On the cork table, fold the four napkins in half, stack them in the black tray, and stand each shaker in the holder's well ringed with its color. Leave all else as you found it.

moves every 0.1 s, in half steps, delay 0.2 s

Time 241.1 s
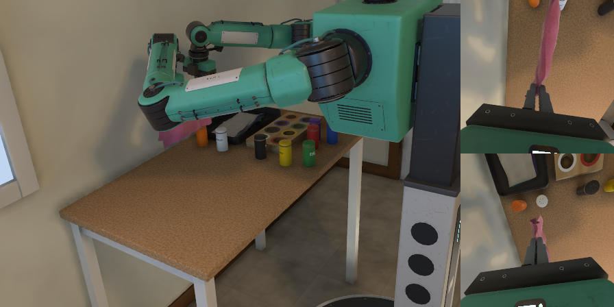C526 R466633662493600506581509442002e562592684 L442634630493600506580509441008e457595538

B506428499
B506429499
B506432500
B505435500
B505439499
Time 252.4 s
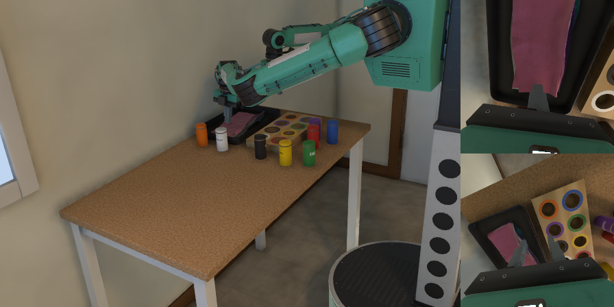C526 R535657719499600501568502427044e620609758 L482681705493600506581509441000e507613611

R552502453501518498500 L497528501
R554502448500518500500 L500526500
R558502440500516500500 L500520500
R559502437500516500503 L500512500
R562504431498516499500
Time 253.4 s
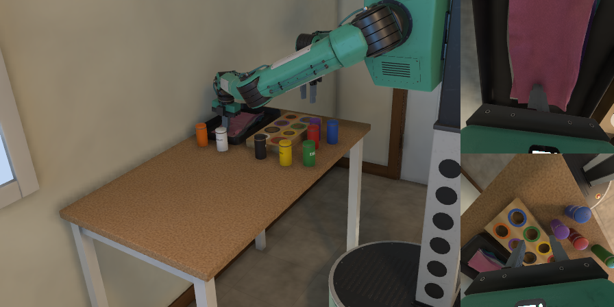C526 R567658686499600501540502409055e625617757 L481690706493600506581509441000e511617615

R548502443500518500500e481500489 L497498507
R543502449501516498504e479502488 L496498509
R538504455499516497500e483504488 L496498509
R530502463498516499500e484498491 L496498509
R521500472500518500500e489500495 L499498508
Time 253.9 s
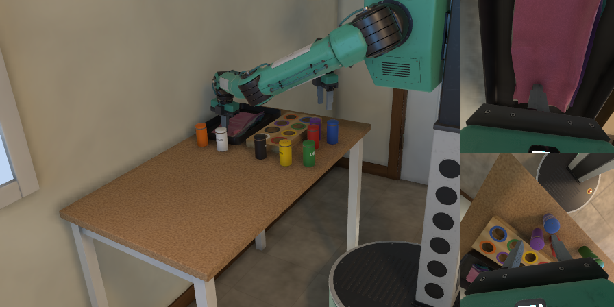C526 R577659674500600501527501404059e620618754 L479690708493600506581509441000e512616618

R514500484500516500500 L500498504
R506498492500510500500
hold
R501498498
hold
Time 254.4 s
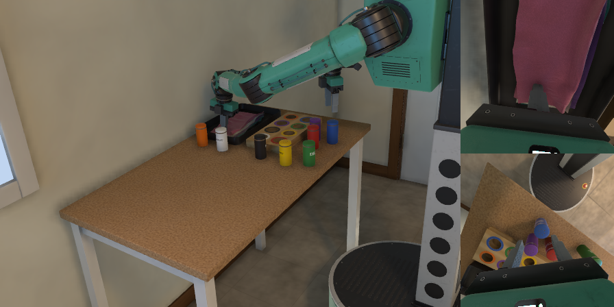C526 R580659670500600501516501401059e619619752 L479690710493600506581509441000e513615620

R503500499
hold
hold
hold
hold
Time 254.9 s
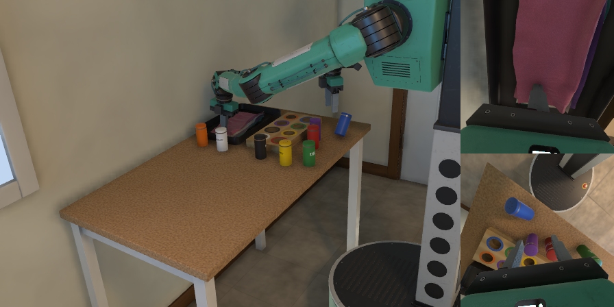C526 R580659670500600501516501401059e619619752 L479690710493600506581509441000e513615620

hold
R508502506499488502511 L501488498
R516504514498476504521 L501478498
R530510527498472505500 L503466499
R540514538498472505510 L503460497500500500510
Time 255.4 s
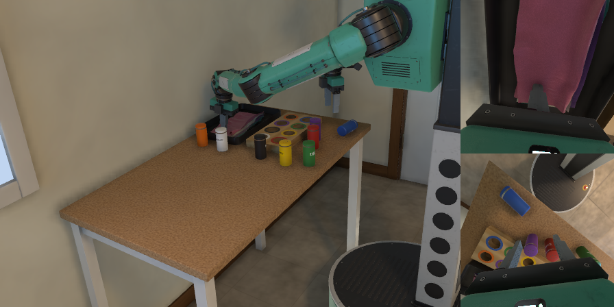C526 R582660672499600500525501403080e621618754 L479688710493600506581509441000e512615619

R548516545498472505500 L502450496500500500509
R549518548498472505510 L499444493498500499512
R547518547498472505500 L494438489
R542516543498472504510 L495438487499500497509
R533512530498472504500 L494448489
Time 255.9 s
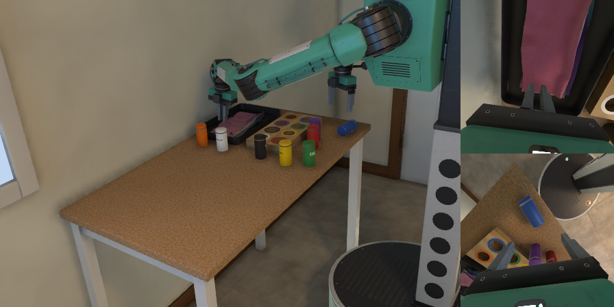C526 R593665684494600497549500413100e642613765 L478675709493600505581509441015e508610616

R520508518499474506500 L493462490
R509504509498484504500 L499480493e495486502
R504500502
hold
hold
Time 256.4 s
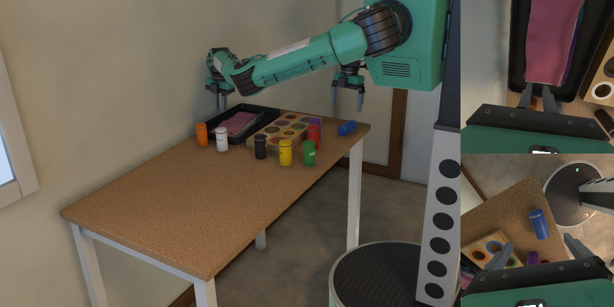C526 R598667689492599494563501423110e653609769 L477667707494600505581508441022e505606614

L501498498
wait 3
R501502498494498508494
R504506500486496516488
R513510506482494520500
R517514512482494520494
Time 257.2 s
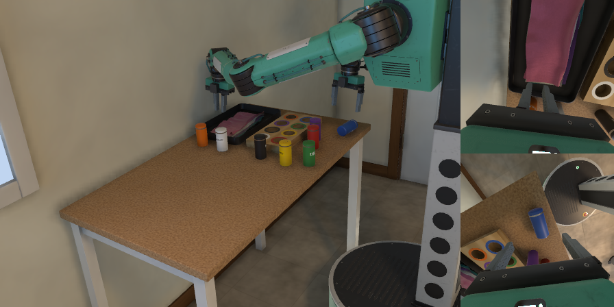C526 R598667688486598489564500423098e659609770 L477668707494600505581508441022e505606614

R520520513482494520500
R524522515482494520495
R523524517483494519500
R523526517483494519494
R522526514482496520500
